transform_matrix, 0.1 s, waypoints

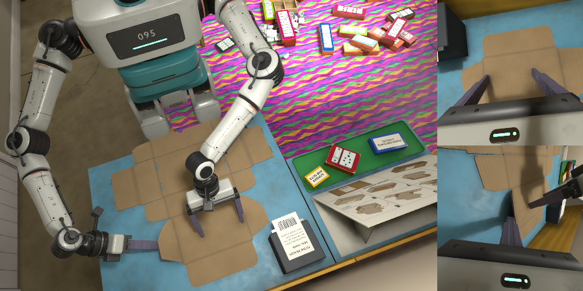R 625 -169 30, 16 68 -71, 31 65 69, 0. L 627 30 19, 43 1 -90, 1 -100 0, 120. Base. Camera 811 47 917, -45 6 -89, 30 95 -9
right matrix: -0.937 0.309 0.161 0.625 0.331 0.651 0.683 -0.169 0.106 0.694 -0.712 0.030; gripper: 0.000
left matrix: 0.900 0.014 0.435 0.627 0.012 -1.000 0.006 0.030 0.435 -0.001 -0.900 0.019; gripper: 0.120
base: 0.000 0.000 0.000

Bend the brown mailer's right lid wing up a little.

right matrix: -0.937 0.310 0.160 0.627 0.331 0.647 0.687 -0.160 0.109 0.697 -0.709 0.041
left matrix: 0.907 0.007 0.421 0.624 0.008 -1.000 0.001 0.028 0.421 0.002 -0.907 0.006
base: 0.000 0.000 -0.001
